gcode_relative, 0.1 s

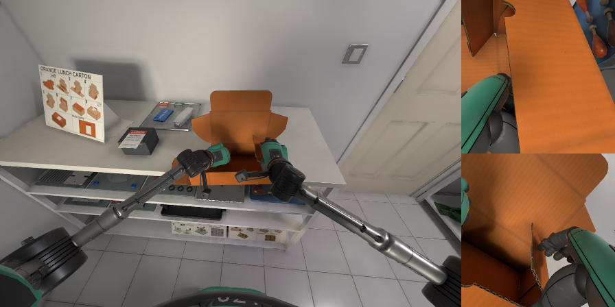R 501 -87 998, 48 2 -88, 88 3 48, 91, tips 15 -6 125, 20 100 126, 4 99 125, -12 100 122, -28 98 105. L 552 85 933, 63 27 -73, -42 91 -3, 0, tips 17 -40 106, 19 -54 108, 6 -46 61, -10 -43 56, -22 -42 51. Base. Head 3 43. Camera 91 4 1426, 71 4 -70, 6 -100 0

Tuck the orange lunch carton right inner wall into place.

T1 G91 G1 X0.0 Y0.0 Z0.0 A0.0 B0.0 C0.0 S75.4
T1 M100 (thumb) 1.4 0.2 0.2
